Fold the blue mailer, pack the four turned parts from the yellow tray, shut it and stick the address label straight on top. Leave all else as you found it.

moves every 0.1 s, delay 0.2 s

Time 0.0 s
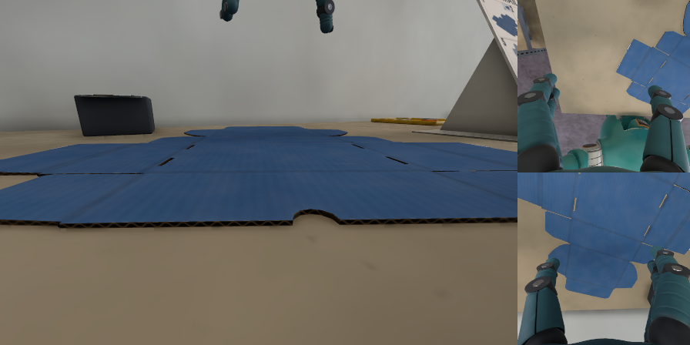C516 R506469333499600500407499464126t500425646i512574647m488574647e578428318 L417447298500600499593500537126t500575645i512426647m488426647e381419239 E478517

hold
R500498500 L500498500
R500492500e499500503 L500492499e498503506
R500485499e498498505 L501485499e497501510
R500480500501500500500e498492504 L501480500e499491507
R500475500e497487502 L500475500e502481502
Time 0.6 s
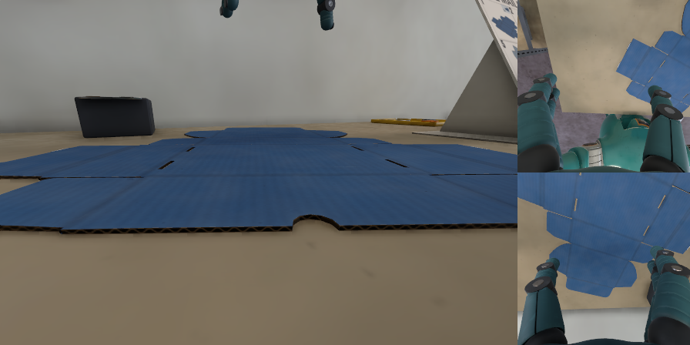C516 R506468332499600500407499464126t500425646i512574647m488574647e577430318 L417446297500600499593500537126t500575645i512426647m488426647e381421240 E478517

R500472500e497485501 L500472499501500501500e504477499
R500476500e498485500 L500476499e504478498
R500480500500500500500e499486500 L500480500500500500500e503480498
R500481500e499485500 L500481500e502480498
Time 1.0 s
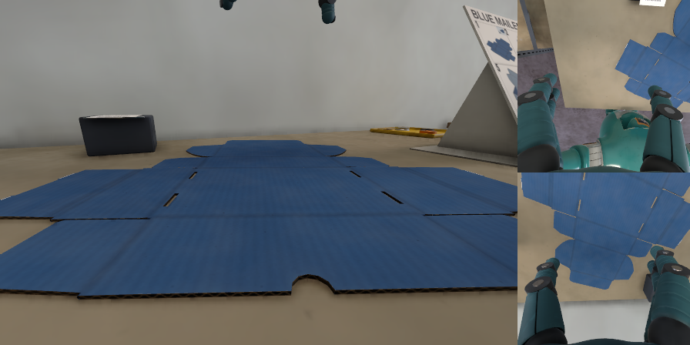C516 R506465332499600501407500464126t500425646i512574647m488574647e576433319 L417444297499600500593500537126t500575645i512426647m488426647e382423241 E478517

R500478500e499483499 L500478500e503478498
R500478500e499482499 L500478500e503479498
R500479500e499482499 L500479500e502480498
R500479500e500481498 L500479500e502478498
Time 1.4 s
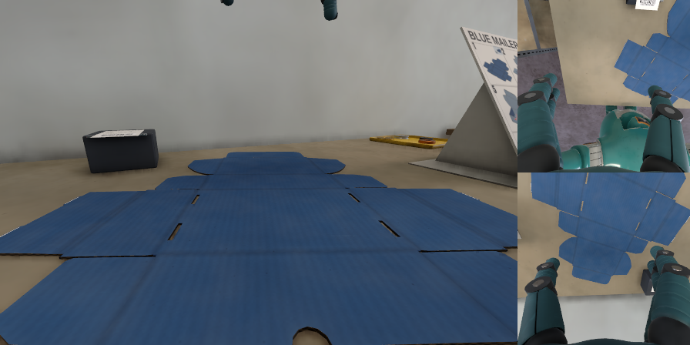C516 R506465331499600501407499464126t500425646i512574647m488574647e576435318 L417443296500600500593500537126t500575645i512426647m488426647e383422239 E478517

R500478500e499481498 L500478500e503477498
R500479500e499481498 L500478500e503478498
R500482500e500482497 L500482501e502479497
R500488501e500485498 L499489501e501482496
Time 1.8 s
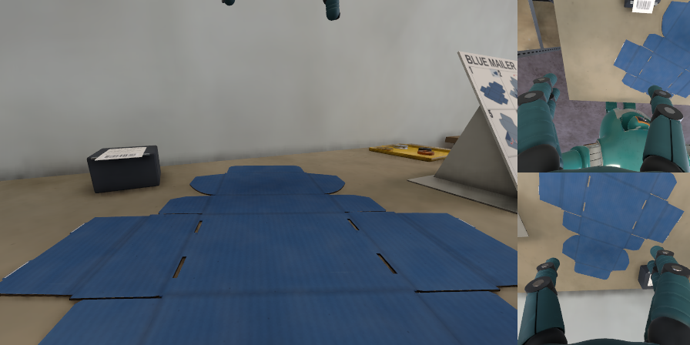C516 R507466330499600501407499464126t500425646i512574647m488574647e576437316 L418444295500600500593500537126t500575645i512426647m488426647e385423237 E478517

R499496501499500500500e499494500 L499496502e500490499
R499501501e499503502 L499501502499500500500
Re500503501
hold
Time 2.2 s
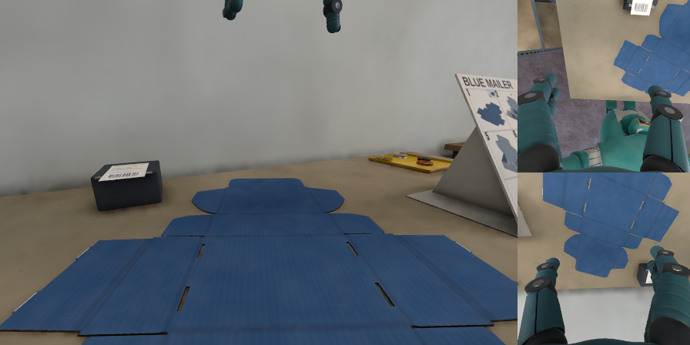C516 R507470329499600500407499463126t500425646i512574647m488574647e576440314 L418449294500600500593500537126t500575645i512426647m488426647e386424236 E478517

hold
hold
B497499500
B487494501
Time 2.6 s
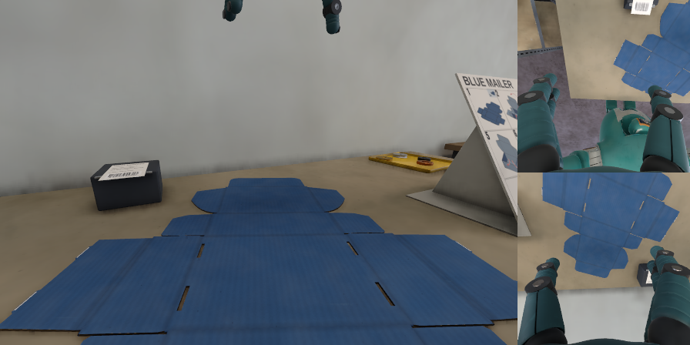C516 R507470329499600500407499463126t500425646i512574647m488574647e576440315 L418448294500600499593500537126t500575645i512426647m488426647e386424236 E478517

B474488501
B462482501
B452478502
B447476502
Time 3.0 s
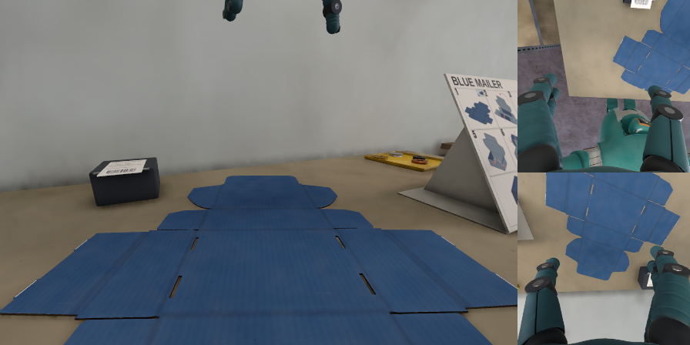C516 R507470329499600500407499464126t500425646i512574647m488574647e575440316 L418449295500600499593500537126t500575645i512426647m488426647e385424237 E478517

B446476502
R500500500 B449477502
B456479502
B466484501
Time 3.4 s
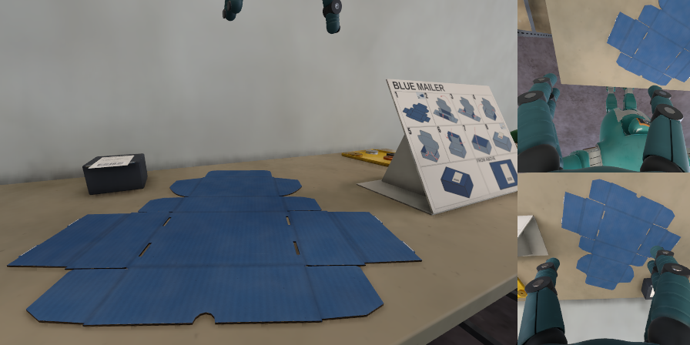C516 R507470329499600500407499463126t500425646i512574647m488574647e573440317 L418448294500600499593500537126t500575645i512426647m488426647e384424238 E478517

B478490501
hold
hold
hold
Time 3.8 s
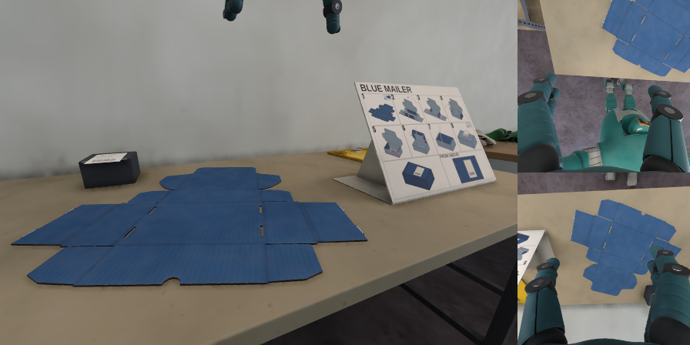C516 R507470329499600501407499463126t500425646i512574647m488574647e575440315 L418448294500600499593501537126t500575645i512426647m488426647e385424237 E477517

hold
hold
hold
hold
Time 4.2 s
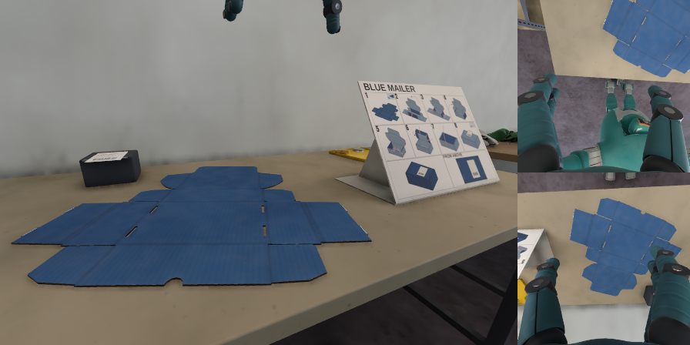C516 R507470329499600500407499464126t500425646i512574647m488574647e576440314 L418448294500600499593500537126t500575645i512426647m488426647e386424236 E478517

hold
hold
hold
hold
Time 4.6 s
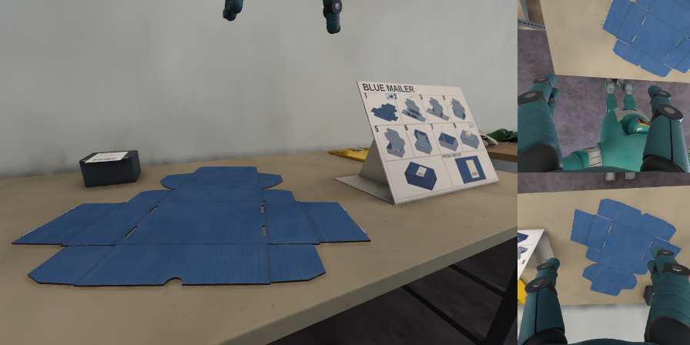C516 R507470329499600500407499463126t500425646i512574647m488574647e576440314 L418448294500600499593500537126t500575645i512426647m488426647e386424236 E478517

R499500500
R498501499499500501500
R496503497498499502500
R495504496498499504500
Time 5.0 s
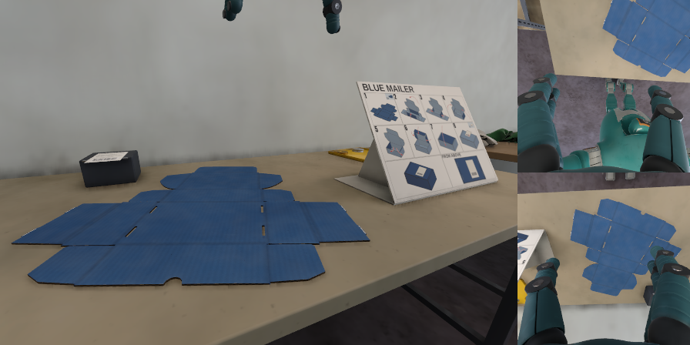C516 R507470329499600500407499463126t500425646i512574647m488574647e576440315 L418448294500600499593500537126t500575645i512426647m488426647e386424236 E478517

R492505494497498505500e504501499
R491505493496498506500e503500499
R489505491496498507500e504503500
R487506489495498508500e505504500
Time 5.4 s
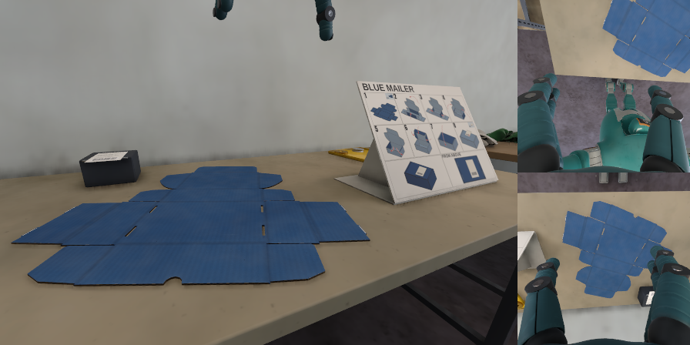C516 R504472327493600496408492462126t500425646i512574647m488574647e576441315 L418448294500600499593500537126t500575645i512426647m488426647e386424236 E478517

R485507488493498509500e505502499
R484507487492499510500e506503499
R482506485492499512500e508505499
R481504483491499513500e508505499
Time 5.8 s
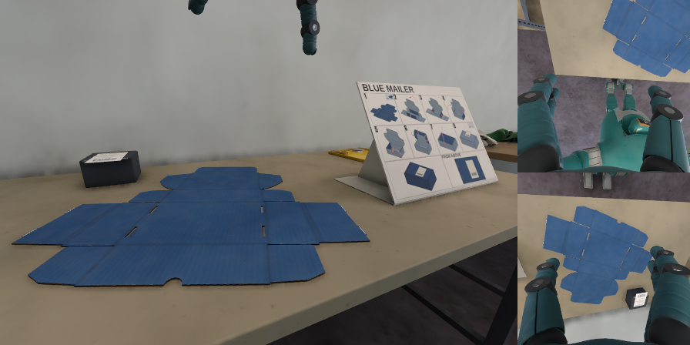C516 R498475322481597487411477460126t500425646i512574647m488574647e578442314 L418448294500600499593500537126t500575645i512426647m488426647e386424236 E478517

R480504482490500514500e509507499 L500501500
R479501482489501515500e509505498
R479499481488502515500e509505498
R479496482487503516500e509506498
